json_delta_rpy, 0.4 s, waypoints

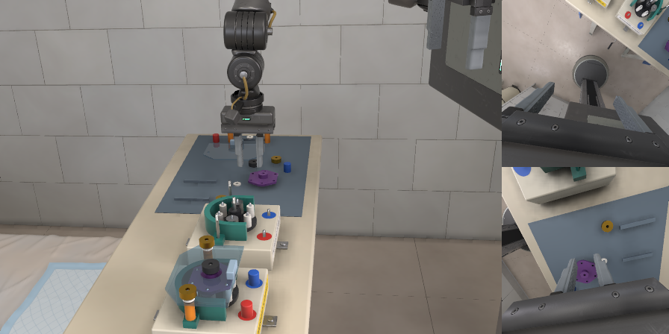R 499 -251 86, 1 0 -100, 95 -31 1, 32. L 256 142 403, 0 0 -100, 0 -100 0, 110. Base. Camera 684 932 623, -14 -90 -42, -98 18 -4

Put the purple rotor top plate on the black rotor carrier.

{"right": {"position": {"x": -39.7, "y": -61.0, "z": -33.3}, "rotation": {"roll": 0.0, "pitch": 0.1, "yaw": 0.1}}, "left": {"position": {"x": -0.1, "y": 0.1, "z": 0.0}, "rotation": {"roll": 0.1, "pitch": 0.0, "yaw": 0.0}}}
